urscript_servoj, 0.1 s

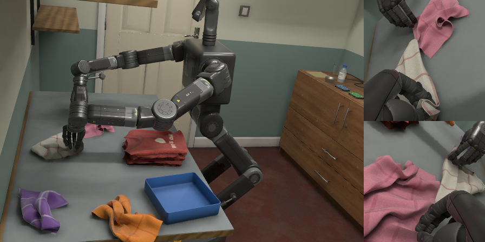R joints 75 17 -74 57 101 -67 -59, 567 -19 29, 0 1 -100, -1 100 1, 0, tips 15 47 120, 21 58 125, 4 66 129, -12 51 121, -27 53 110. L joints 68 35 -50 45 95 -85 -80, 587 292 27, -1 0 -100, -13 99 0, 0, tips 13 -52 122, 26 -60 126, 5 -67 126, -13 -56 122, -28 -57 109. Torso joints 274. Base. Camera 600 1678 784, -27 -88 -40, -96 23 13
servoj([1.3036, 0.2886, -1.2849, 0.9980, 1.7544, -1.1751, -1.0257]) # right
rq_move(255) # right
set_thumb([0.015, 0.047, 0.120]) # right
set_index([0.021, 0.058, 0.125]) # right
set_middle([0.004, 0.066, 0.129]) # right
set_ring([-0.012, 0.051, 0.121]) # right
set_little([-0.027, 0.053, 0.110]) # right
servoj([1.1858, 0.6027, -0.8785, 0.7930, 1.6551, -1.4855, -1.3983]) # left
rq_move(255) # left
set_thumb([0.013, -0.052, 0.122]) # left
set_index([0.026, -0.060, 0.126]) # left
set_middle([0.005, -0.067, 0.126]) # left
set_ring([-0.013, -0.056, 0.122]) # left
set_little([-0.028, -0.057, 0.109]) # left
set_torso([0.274])
set_base([0.000, 0.000, 0.0000])

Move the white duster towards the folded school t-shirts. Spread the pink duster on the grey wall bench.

servoj([1.3036, 0.3017, -1.2854, 1.0016, 1.7504, -1.1823, -1.0217]) # right
set_thumb([0.020, 0.073, 0.105]) # right
set_index([0.020, 0.037, 0.116]) # right
set_middle([0.005, 0.045, 0.119]) # right
set_ring([-0.012, 0.052, 0.121]) # right
servoj([1.1934, 0.6063, -0.8787, 0.7686, 1.6478, -1.4929, -1.4162]) # left
rq_move(254) # left
set_thumb([0.020, -0.084, 0.102]) # left
set_index([0.019, -0.036, 0.115]) # left
set_middle([0.005, -0.053, 0.121]) # left
set_ring([-0.012, -0.055, 0.122]) # left
set_base([0.000, 0.000, -0.0002])
